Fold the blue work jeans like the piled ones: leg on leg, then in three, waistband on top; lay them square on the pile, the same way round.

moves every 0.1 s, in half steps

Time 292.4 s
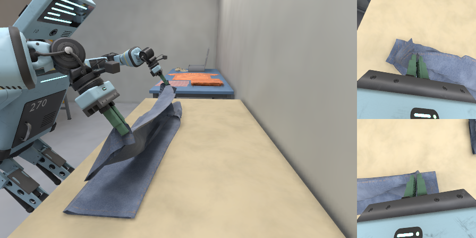C520 R465552368554584496491500400006e366508337 L480558577555584502505500400004e383525611

hold
hold
hold
hold
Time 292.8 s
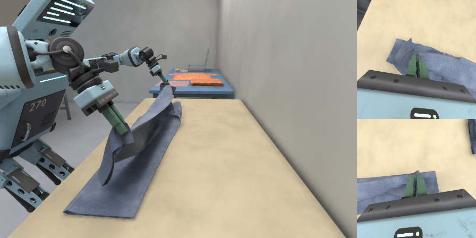C520 R464551368554584496491500400006e366508337 L480558577555584502505500400004e383525611

R490506501500500496500 L494506501500502496500
R480514502499500490500 L488512501499506490500
R471522502498500486500 L484518502500510486500
R469526502498500484500 L484522502500510486500
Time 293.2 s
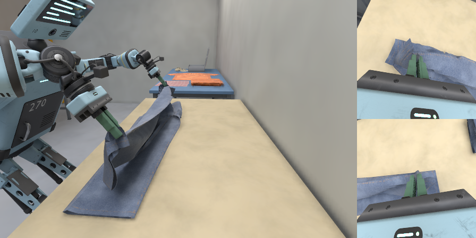C520 R460555369560580495491500400006e361511335 L477561577561579500500499400004e378526614

R468528502498500484500 L483526504500510484500
R466530502498500482500 L482528502500512482500
R464534502498500480500 L480528502498514480500
R466536502498500480500 L478530501498514480500
